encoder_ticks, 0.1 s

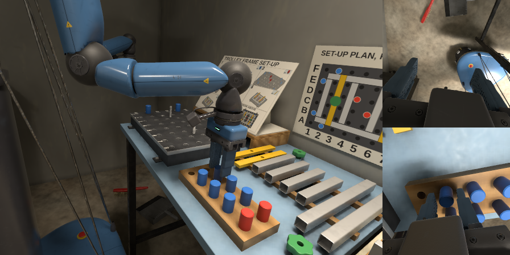R joints 37 2 95 0 -97 -34, 373 -438 60, 0 0 -100, -5 -100 0, 36. L joints 35 13 94 0 -107 -35, 433 464 132, 0 0 -100, 0 -100 0, 94. Torso joints 832. Base. Camera 35 -772 331, 54 77 -34, 83 -55 9
2471,2068,3126,2046,948,1660,36,2448,2194,3114,2048,836,1648,94,832,0,0,2048

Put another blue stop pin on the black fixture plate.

2471,2069,3084,2046,991,1660,36,2448,2194,3114,2048,836,1648,94,832,0,0,2048
